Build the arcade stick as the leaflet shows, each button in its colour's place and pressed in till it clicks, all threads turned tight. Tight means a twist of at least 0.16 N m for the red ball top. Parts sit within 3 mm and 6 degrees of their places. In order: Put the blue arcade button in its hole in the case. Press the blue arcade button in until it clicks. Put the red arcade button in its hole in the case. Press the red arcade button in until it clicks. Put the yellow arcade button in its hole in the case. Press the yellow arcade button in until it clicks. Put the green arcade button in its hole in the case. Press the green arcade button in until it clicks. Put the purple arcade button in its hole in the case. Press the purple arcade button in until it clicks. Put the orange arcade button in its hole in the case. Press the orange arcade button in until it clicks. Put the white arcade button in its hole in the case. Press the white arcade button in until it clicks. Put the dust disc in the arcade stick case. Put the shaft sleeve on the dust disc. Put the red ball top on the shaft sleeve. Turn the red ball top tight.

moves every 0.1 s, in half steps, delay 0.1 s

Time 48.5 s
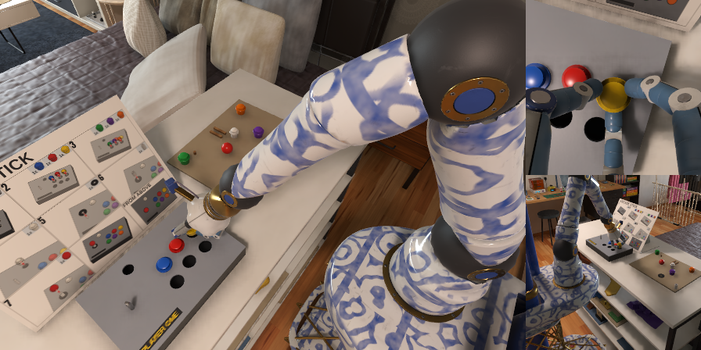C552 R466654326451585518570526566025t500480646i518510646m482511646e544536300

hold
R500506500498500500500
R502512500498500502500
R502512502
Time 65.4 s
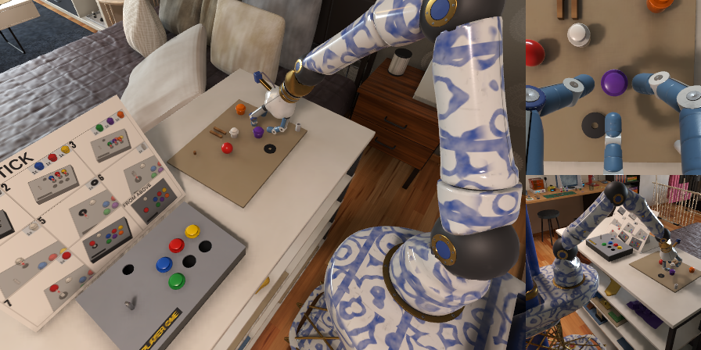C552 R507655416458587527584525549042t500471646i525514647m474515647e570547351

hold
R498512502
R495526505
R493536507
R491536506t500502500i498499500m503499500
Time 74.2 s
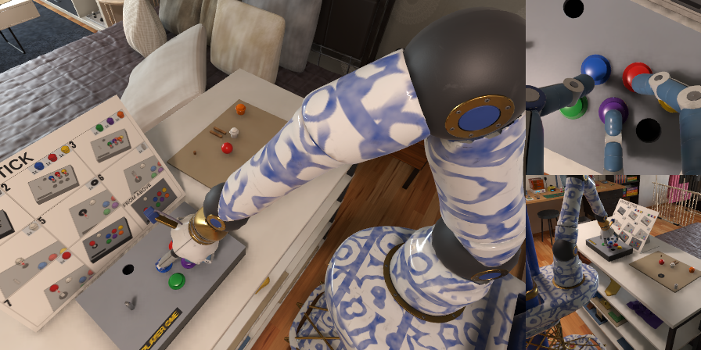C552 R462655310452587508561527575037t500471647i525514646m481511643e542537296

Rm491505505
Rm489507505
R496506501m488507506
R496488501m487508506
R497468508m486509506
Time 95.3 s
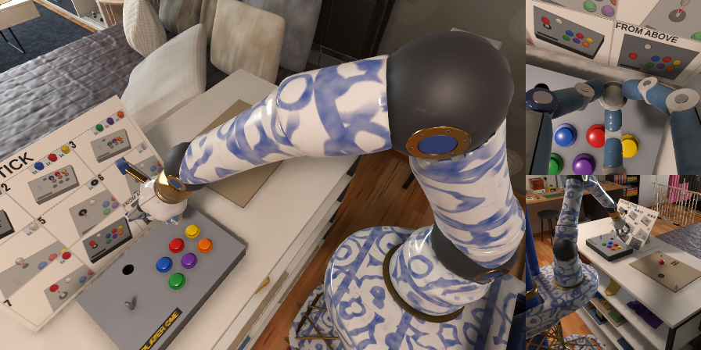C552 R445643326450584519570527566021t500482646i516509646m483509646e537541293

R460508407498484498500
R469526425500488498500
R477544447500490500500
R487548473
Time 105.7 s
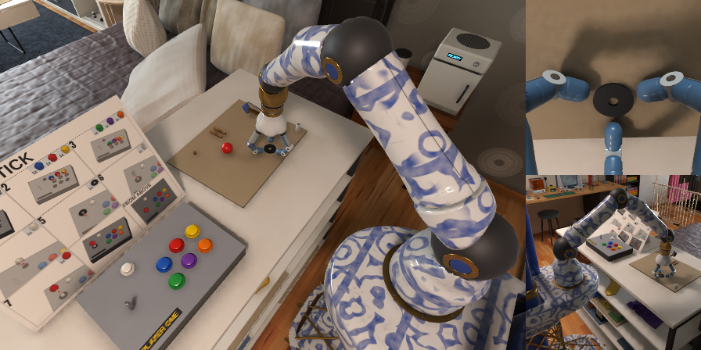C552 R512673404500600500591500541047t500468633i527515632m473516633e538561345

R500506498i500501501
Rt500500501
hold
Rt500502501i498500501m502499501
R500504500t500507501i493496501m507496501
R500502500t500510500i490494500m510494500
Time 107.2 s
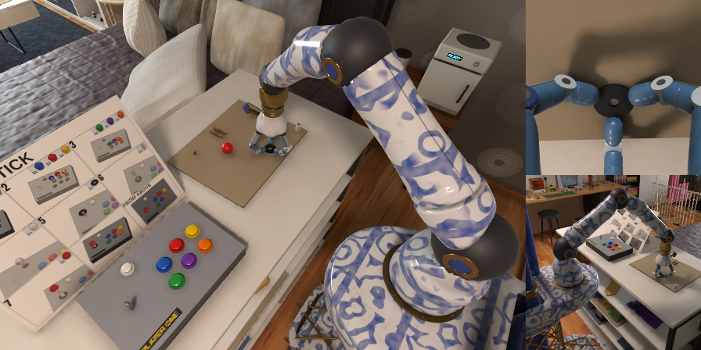C552 R512673404500600500591500541031t500477632i520512632m480512632e538561345

R500480500
R500464500
R498450498
R492434486502498502500
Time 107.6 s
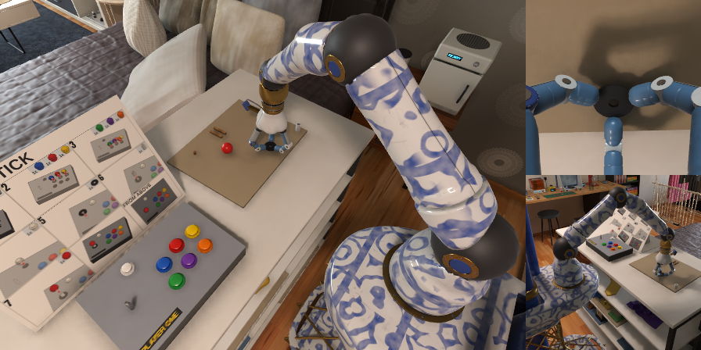C552 R512669404500600500591500541031t500477632i520512632m480512632e539558343

R483422470503496505500
R470434444506494511500
R457458421509492516500i497496498m504498498
R449472411511490520500
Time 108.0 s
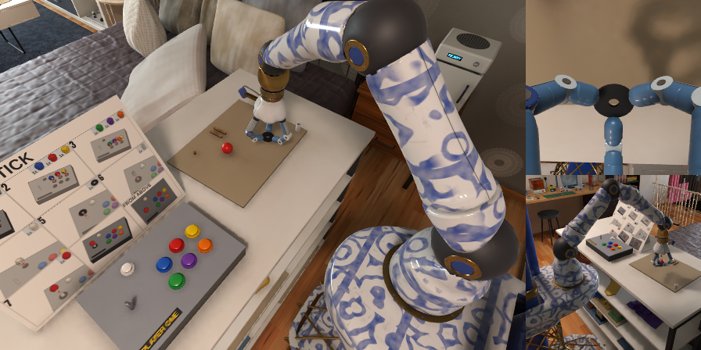C552 R510656400497600502590502543031t500477632i520512632m480512632e543548335

R448478407511488520500
R448478405511488520500
R448478407511490520500
R448478407511490520500
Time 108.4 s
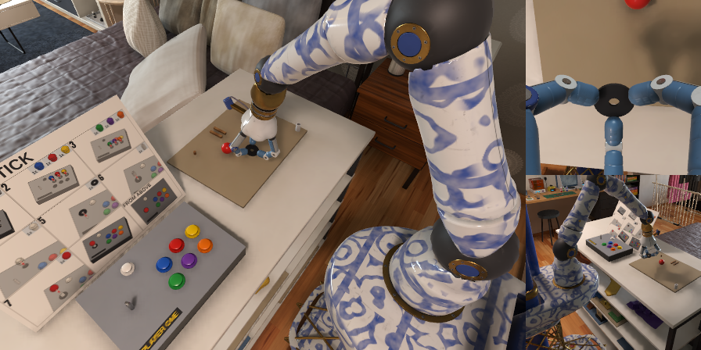C552 R497650378481598510585511551031t500477632i521512632m480512632e549538321

R448480407509488520500
R447482409509488518500
R448482407507490516500
R446484407506490511500
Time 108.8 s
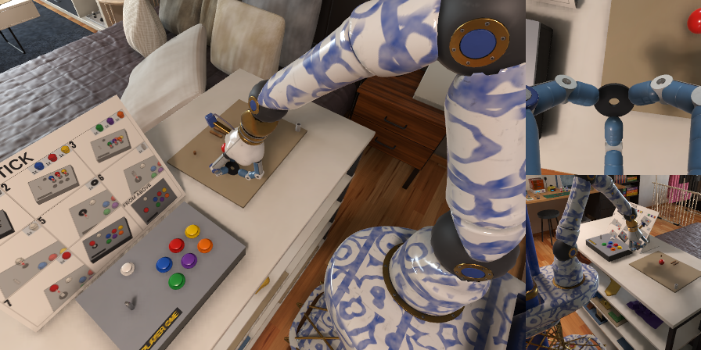C552 R486645359466593516579519559031t500477632i521512632m480512632e554533311

R445488409503488505500
R444492406500488498500
R444496406499490492500
R443498408497490485500
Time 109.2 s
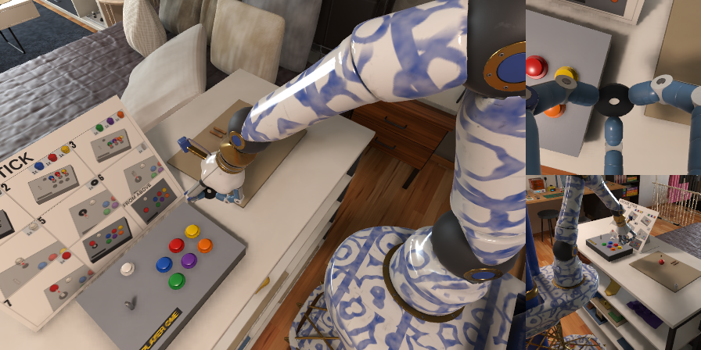C552 R475643342461591516573521565031t500477632i521512632m480512632e553532302

R441502408495488481500
R441504408494488479500
R442504406492488478500
R441504408492488478500
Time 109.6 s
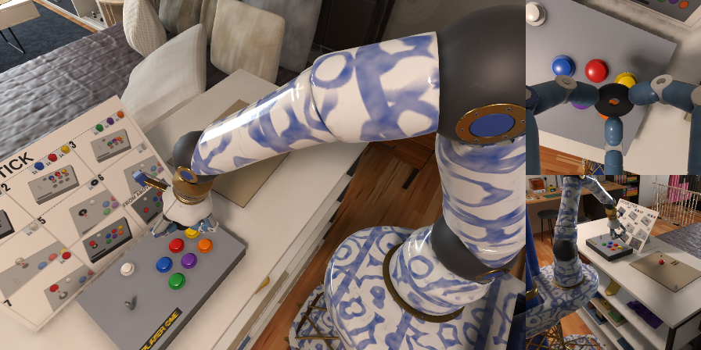C552 R462643319472595510570513571031t500477632i521511632m480512632e543537293

R442504406494488479500
R442504406494490479500t500503499i495498498
R443504408494490479500
R449510420493490481500
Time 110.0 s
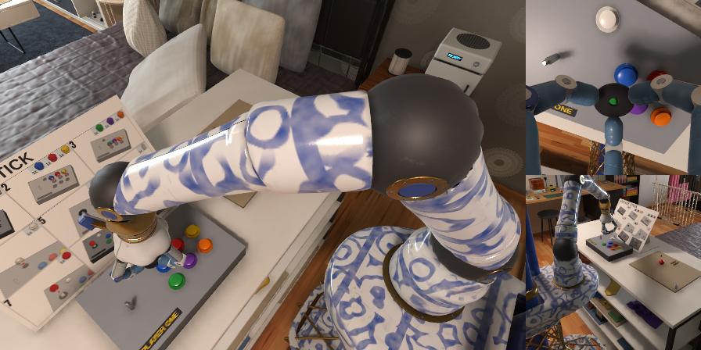C552 R450644299488599504565505576031t500477632i521511632m480512632e531547286

R457514433493490484500
R471524456496494491500
R487528481
R497520493498500500500
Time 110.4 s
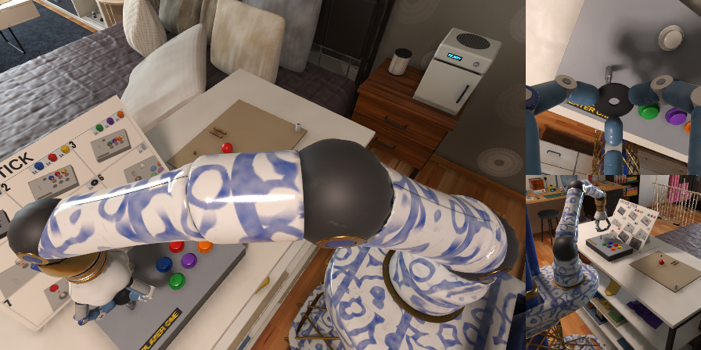C552 R442647285500600500561500579030t500477633i521512632m480512632e520560283

hold
hold
hold
R500512500502500502500
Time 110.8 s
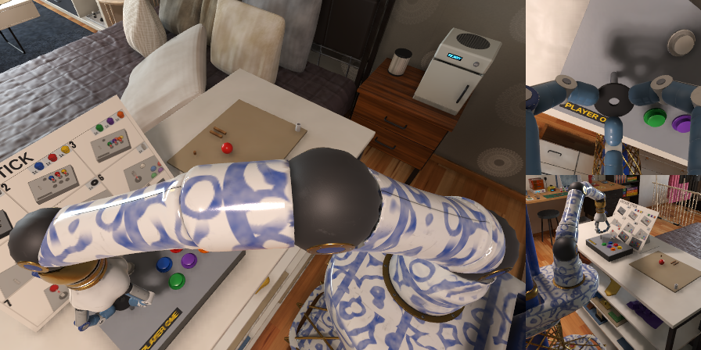C552 R441650284500600499561500579031t500477633i521512632m480512632e519561283

R500522500
R502522500502500500500
R502516500
R500514500
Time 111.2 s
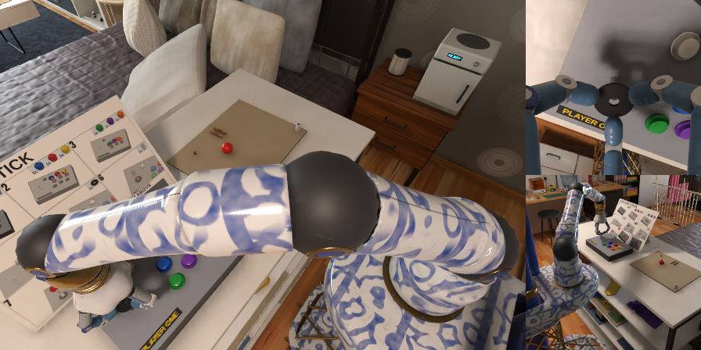C552 R441653284499600500561500579031t500477633i521512632m480512632e518562282

R500514500
R500514500t500503498i495497497m503499499
R500512500
hold
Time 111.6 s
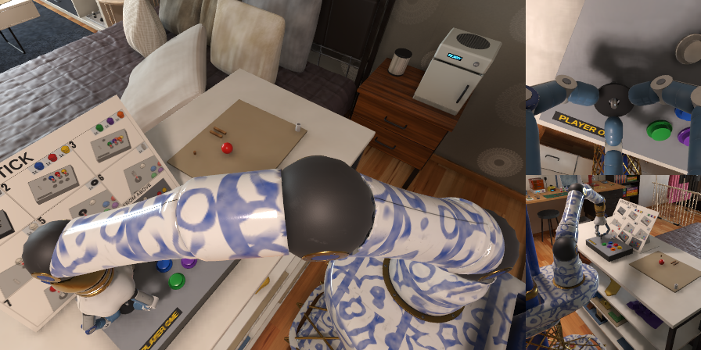C552 R441656284499600500561500579031t500477633i521512632m480512632e517563282

hold
hold
R502512500
R500524500
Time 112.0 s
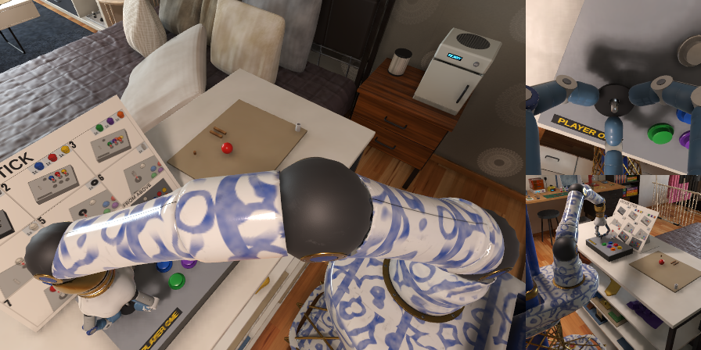C552 R441657284499600500561500579031t500477632i520512632m480512632e517564282

R500528500
R500522500t500502499i496497498m502499499
R500514500t500501500i499499500m501500500
R500508500t500499500i501500500m499500500
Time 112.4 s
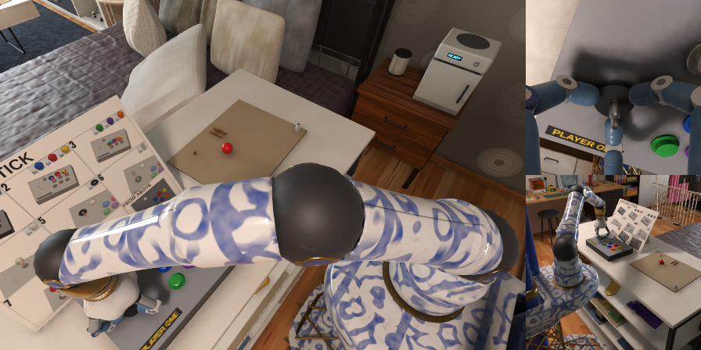C552 R441662284499600500561500579031t500477632i520512632m480512632e516566282

Rt500498500i501501500m499501500
Rt500497500i502501500m498501500
Rt500496500i504502500m496502500
Rt500495500i504502500m496502500
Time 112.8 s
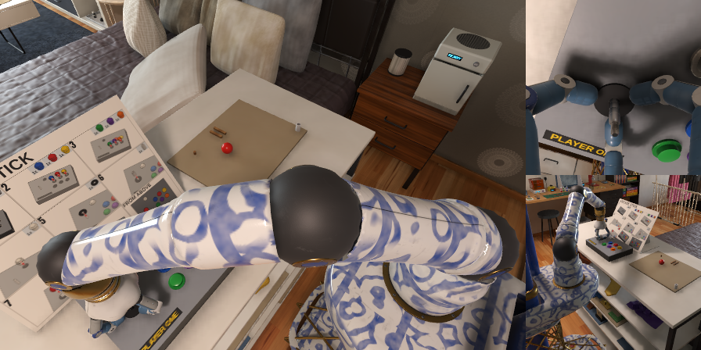C552 R441663284499600500561500579033t500475633i521513633m479513633e515566282

hold
Rm498501500
R500494500
R500474500
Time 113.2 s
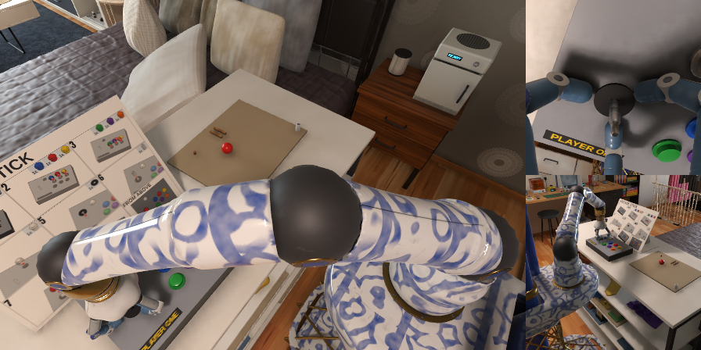C552 R441663284499600500561500579042t500471632i525515633m475515633e515566282

R503450505502498500500
R511426516504496501500
R523418533506492503500
R542436560509486508500
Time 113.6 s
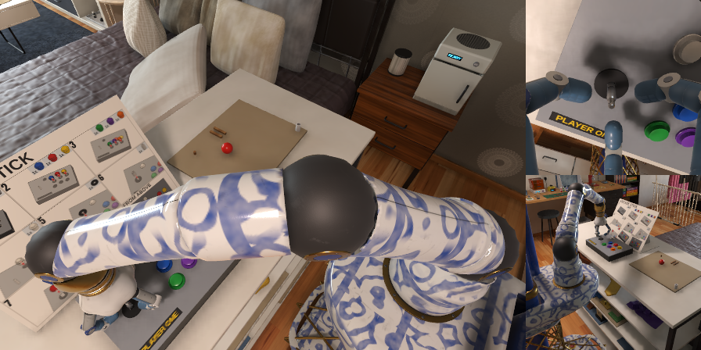C552 R442654286499600502560499580043t500470632i525515633m475515633e519561282

R556464581512480510500t500505500i497498500m503498500
R565484591514478513500t500506500i496497500m504497500
R566492595516476513500t500506500i496497500m504497500
R566494595516476513500i496498500m504498500
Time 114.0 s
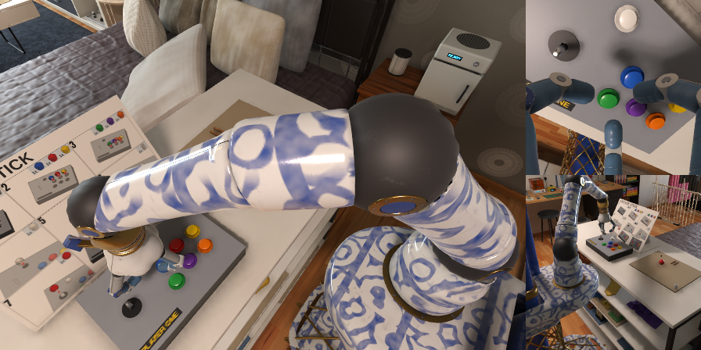C552 R452645301490599509549497587037t500474632i523513633m477514633e531546286

R564496593516478511500t500500499i498499499m502499499
R566496593516478511500t500501499i495498498m505498498
R566496595516478513500t500498500i499500500m501500500
R566496595516476513500t500501500i497499499m503498499
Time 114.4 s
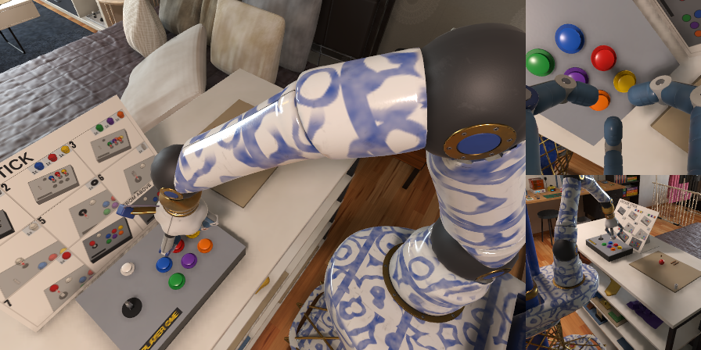C552 R466644321479596517534491594029t500477632i519511632m480511632e543537292

R566496595514476511500t500501501i501500501m499500501
R564496593514478511500t500502500i498499500m501499500
R564498595513478508500i501500501m499501501
R564500593509478504500
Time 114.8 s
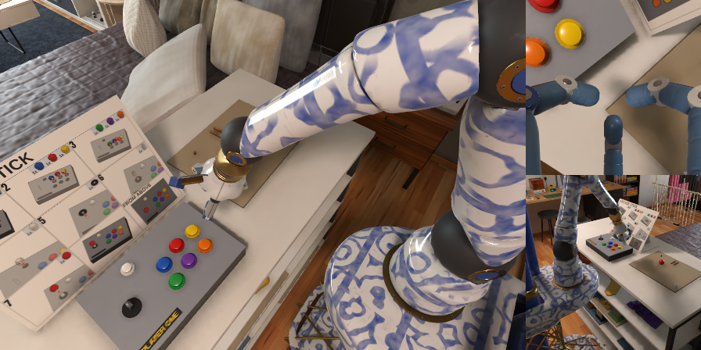C552 R479643341466591523519483597027t500478632i518511632m482510632e555531301

R562504595504478499500
R562506595501476494500
R563506599500476490500
R563508599499476486500
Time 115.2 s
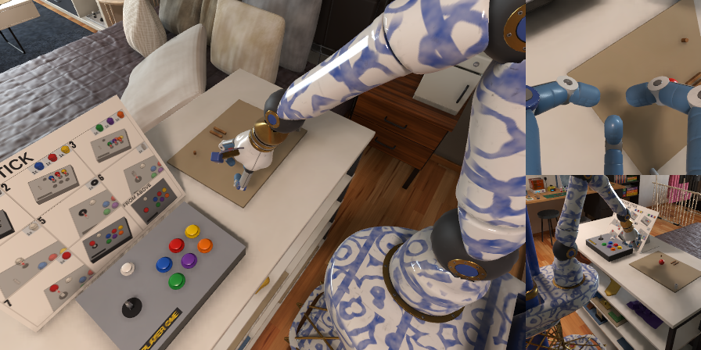C552 R492644361463590521503479598027t500478632i519511632m481511632e563530314

R562512597495478481500
R560512596496478479500
R562512597496478479500e502528567
R563512599496478479500e502532569
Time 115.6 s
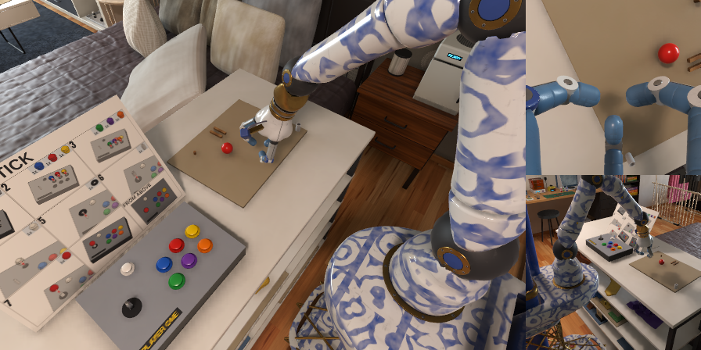C552 R506646381471595513484482597027t500478632i519511632m481511632e565533327

R562512597495478481500
R560512596495476481500
R560512594495476481500
R562514597496478479500
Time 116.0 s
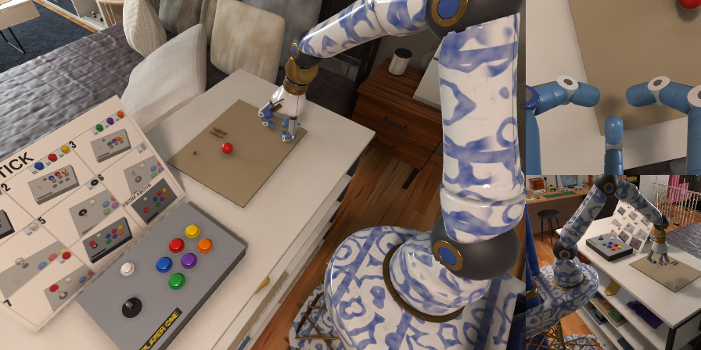C552 R519649402483598505465489593027t500478632i519511632m481511632e565541341

R561518592497478481500
R552526583499480484500
R539534564498484487500
R523538539499490492500
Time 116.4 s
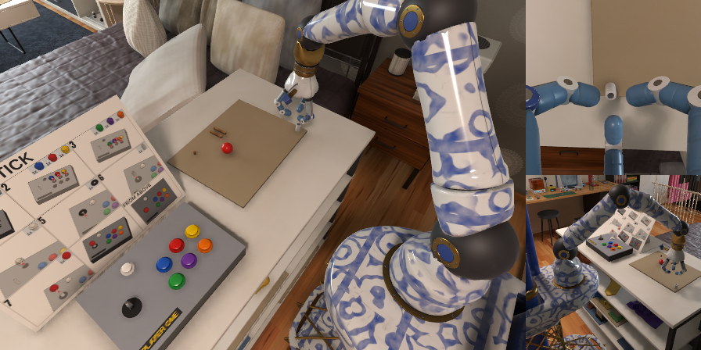C552 R532652421496600500450498586027t500478632i519511633m481511632e564552355

R509536516
R502522502502500498500
hold
R500500500
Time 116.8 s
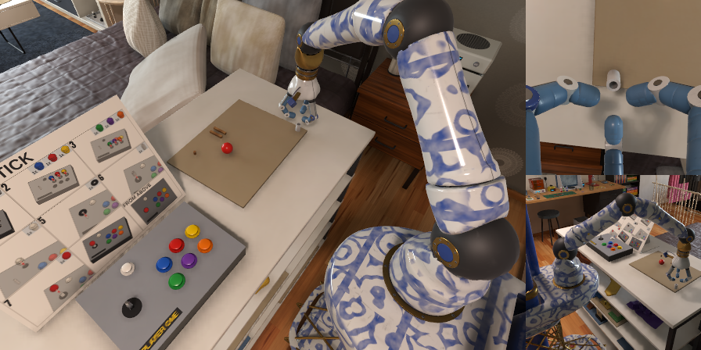C552 R535659426500600499446501584027t500478632i519511633m481511632e563559360

hold
R500502500
R500516500
R500530500
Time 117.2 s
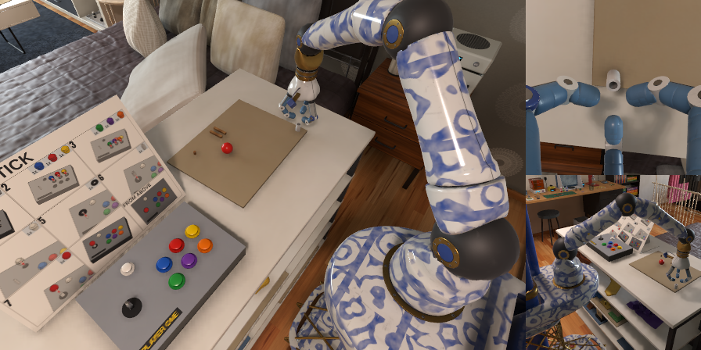C552 R535660426500600500446500584027t500478632i519511633m481511632e563559360

R500540500
R500542500t500502500i498499500m502499500
R500536500i497499499m502498499
R498530500t500502501i498499500m502499500
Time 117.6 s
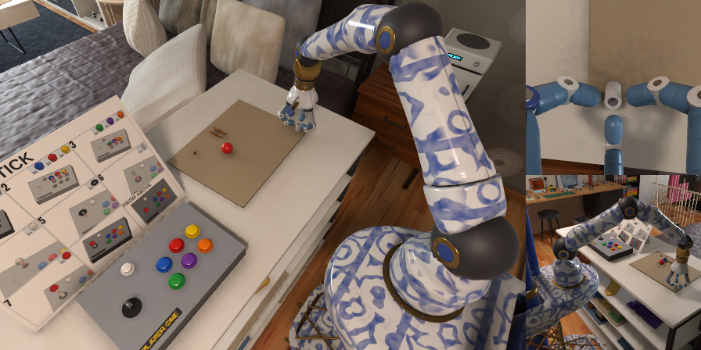C552 R535668426500600500446500584025t500479632i518510633m482511632e562562362

R498516500t500501500i498499499m502499499
Rt500503499i495497498m505497498
Rt500501500i501500500m500500501
Rt500500501i502501501
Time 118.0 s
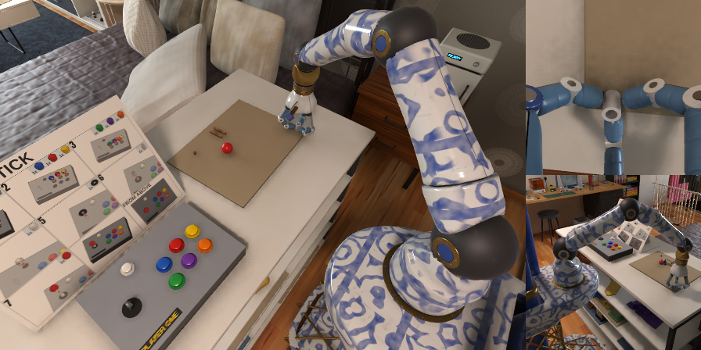C552 R535671426500600500446500584018t500482632i514508631m485509631e562564363

Rt500502501i499499502m501499502
Rt500504500i497498501m504498500
Rt500505500i496498500m505497500
Rt500505500i495497500m505497500
Rt500502500i495497500m502499500
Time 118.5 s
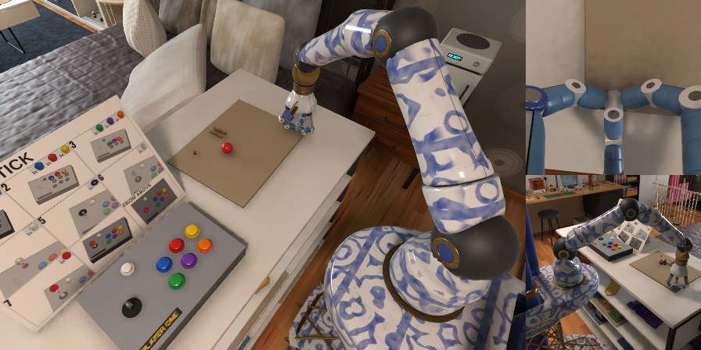C552 R535671426500600500446500584015t500484633i514508633m487508633e562564363

Rt500501498i497498497m503498497
Rt500503497i495497495m505497495
hold
Rt500503498
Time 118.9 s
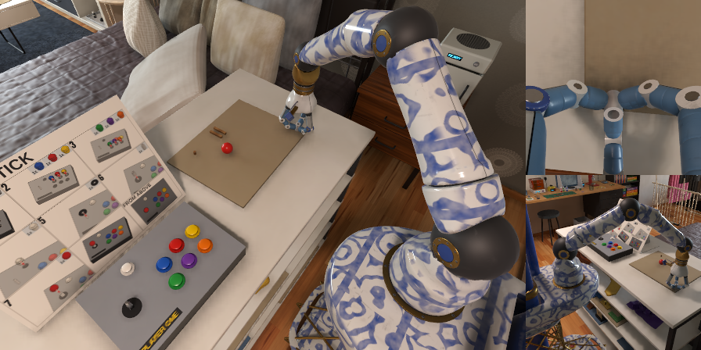C552 R535671426500600500446500584011t500486632i512506633m488507632e562564363

Ri496498497
hold
hold
R500476500
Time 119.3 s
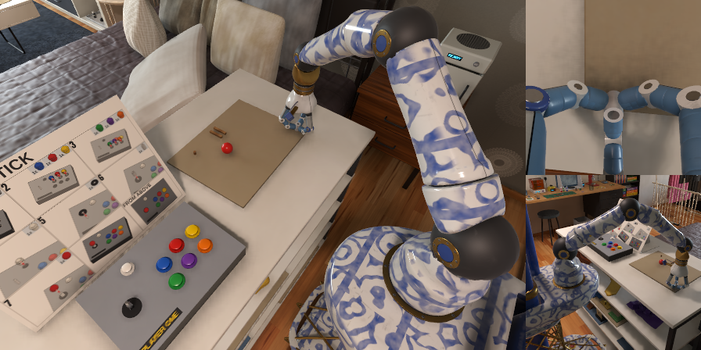C552 R535671426500600500446500584011t500486632i512506632m489506632e562564363

R500450498
R494426489502498502500
R484414475504494503500i495498497
R467428447507486507500t500503498
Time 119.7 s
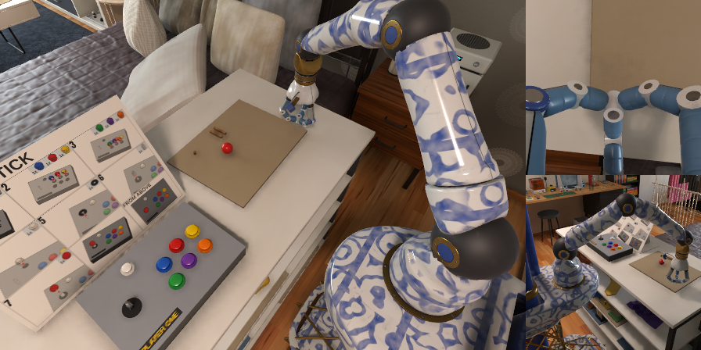C552 R534660425499600501445498584011t500486632i512506632m489506632e563559360

R451454422512480510500i494497496m506497496
R441472408514478513500t500504497
R440480404514478513500
R440484404514478513500t500504498
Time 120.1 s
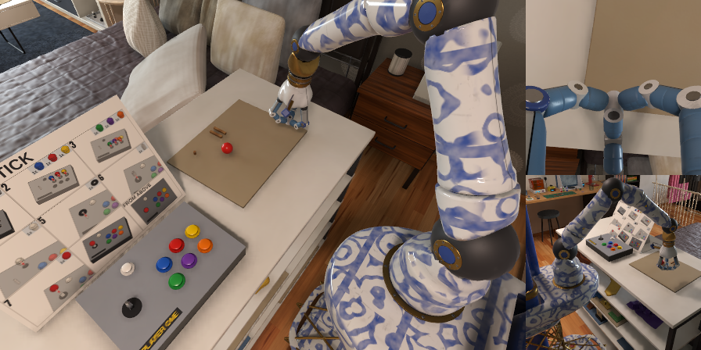C552 R524651408491599510435487574011t500487631i512507632m489506632e564545346

R440484404514476515500
R440484406514476515500
R440482406514478515500
R438484403514478513500
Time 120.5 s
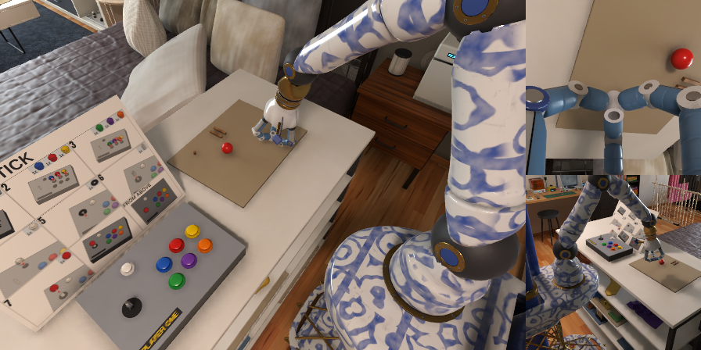C552 R510647389479596519425472560011t500487632i512507632m489506632e566536332

R438484403514476513500
R440484406512476512500
R440486406510476510500
R438488405509476506500
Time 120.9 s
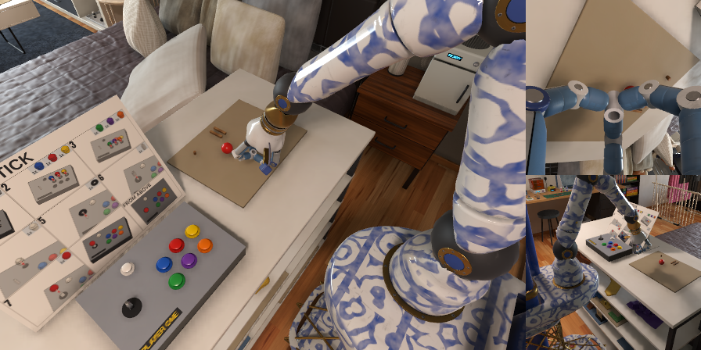C552 R497644368467591524420460544011t500487632i512507632m489506632e566531320

R436490405506478503500
R438494405502478498500
R437496407499476492500
R436500405499476486500
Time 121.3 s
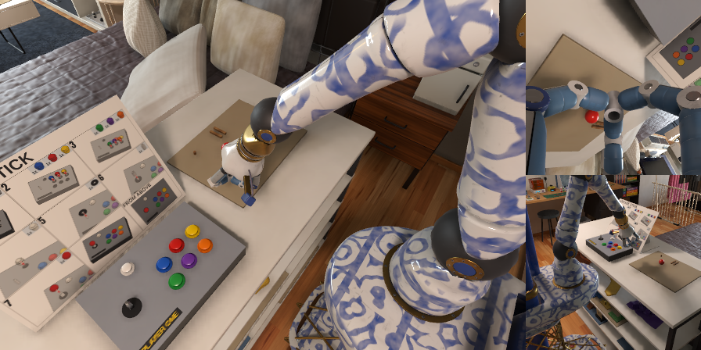C552 R484642348463590521414458528011t500487632i512507632m489506632e563530312

R434502407495478483500
R434504407493478481500
R436504407493476481500
R436504405493476481500
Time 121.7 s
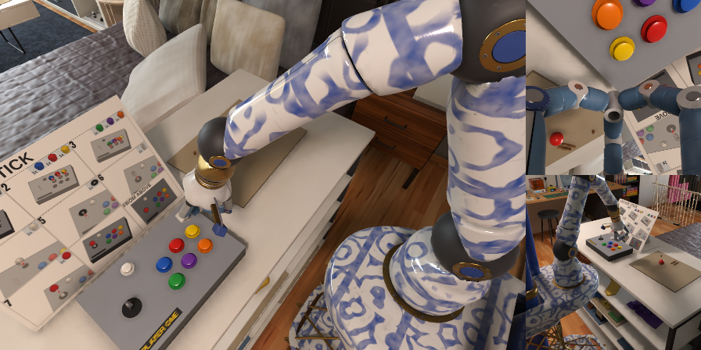C552 R470642328472595513405471514011t500487632i512507632m489506632e553533310

R436502405495476481500
R432502404495476481500
R434504407493476481500
R434504405493476481500
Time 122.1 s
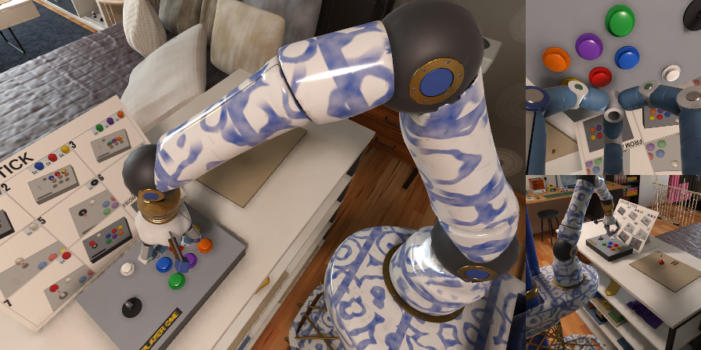C552 R457643308485599506401485498011t500487632i512507632m489506632e539540308

R437506407495476481500
R440508414495478483500
R450512428496482487500
R468522454497488493500
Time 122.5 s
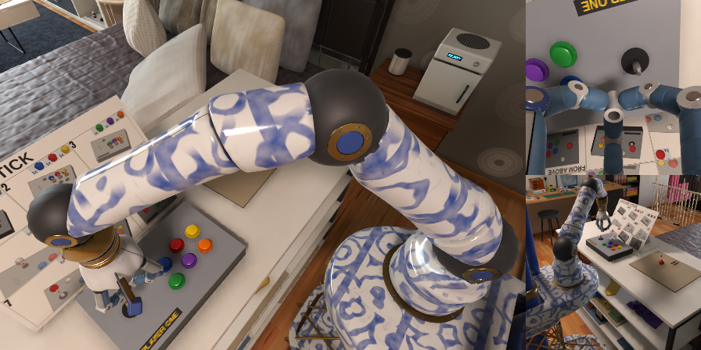C552 R444645289499600501402499482011t500487632i512507632m489506632e523554303

R485530479498494498500
R495522493
hold
hold
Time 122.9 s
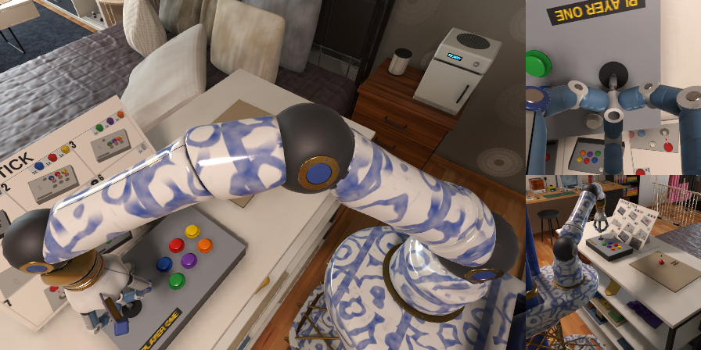C552 R441649284502600500403502478011t500487632i512507632m489506632e516562300

hold
hold
hold
R501508504500500502500
R503518505499500504500
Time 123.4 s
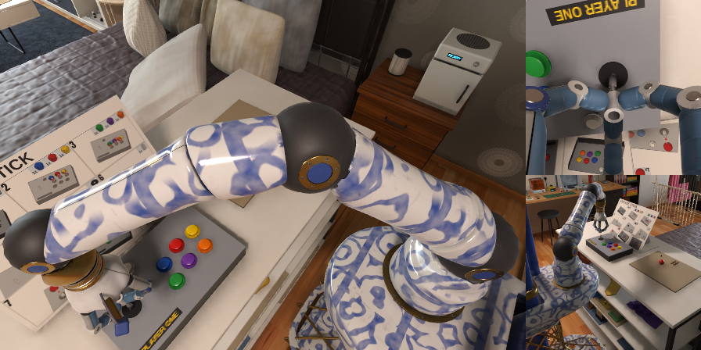C552 R441649284501600500402501478011t500487632i512507632m489506632e517562300

R501520504
R500514502
R500514500
R502512500
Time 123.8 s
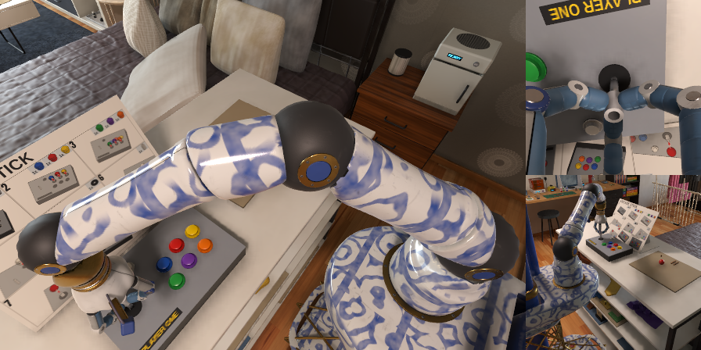C552 R441653285500600500402500478011t500487632i512507632m489506632e517562301

R502512500
R500512500
R500508500
hold
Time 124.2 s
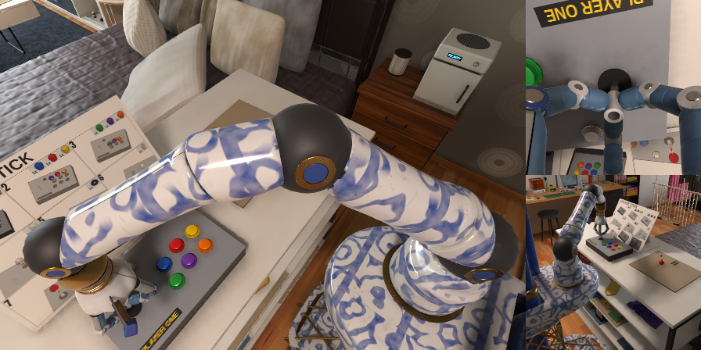C552 R441656285500600500402500478011t500487632i512507632m489506632e516563301

hold
hold
R500510500
R500520500
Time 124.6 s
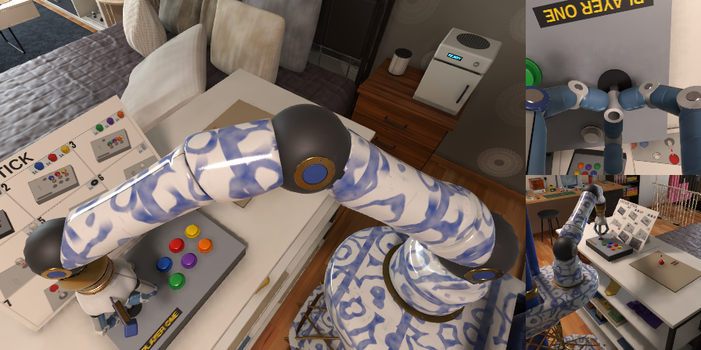C552 R441656285499600500402499478011t500487632i512507632m489506632e516563301

R500524500
R500520500t500503498i495497497m505498497
R500514500t500501499i498499499m502499499
Rt500499500i501500500m499500500
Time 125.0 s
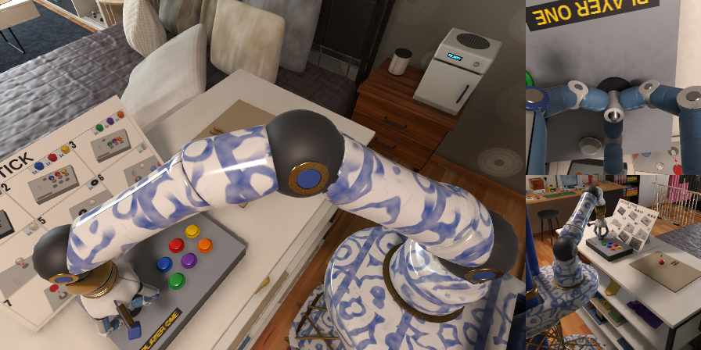C552 R441660285500600500402500478011t500487632i512507632m489506632e515565301

R500502500t500499500i501501500m499501500
Rt500498500i502501500m498501500
Rt500497500i502501500m498501500
Rt500494500i505503500m495503500
Rt500489501i509506500m490506500
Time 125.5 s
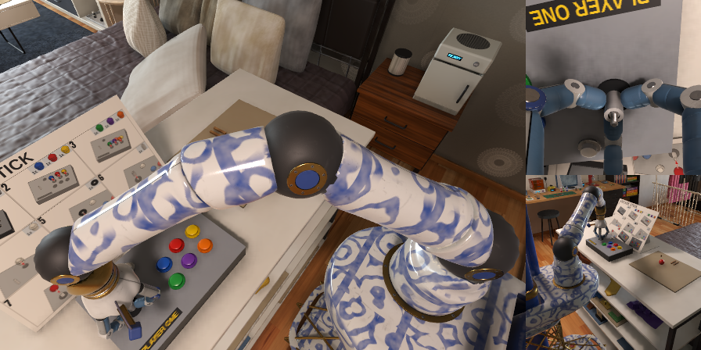C552 R441661285500600500402499478017t500483632i515508632m486508632e514566301

Rt500487501i512507500m487507500
hold
hold
R500476502t500498500
